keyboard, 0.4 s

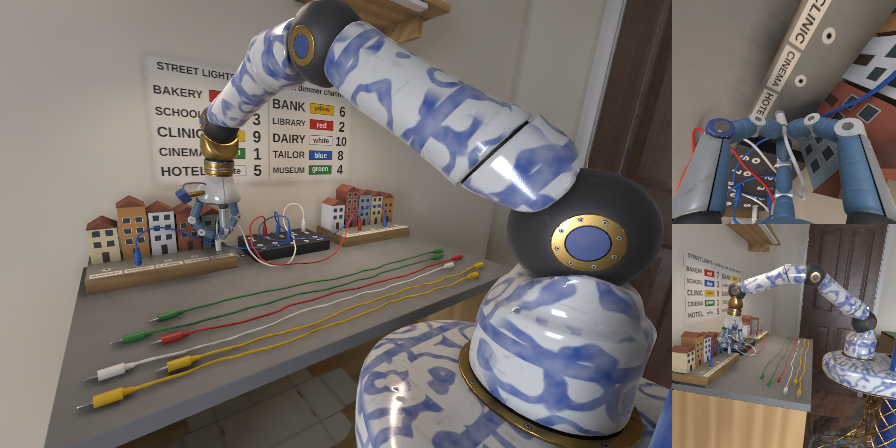R -258 217 670, -10 99 8, -56 -12 82, 9, tips 0 -11 133, 11 6 133, -12 7 133. Base. Camera 279, 1 25 97, 100 -4 0

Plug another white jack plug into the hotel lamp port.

> f9 x6 thumb 0 -1 0 middle 5 -3 0
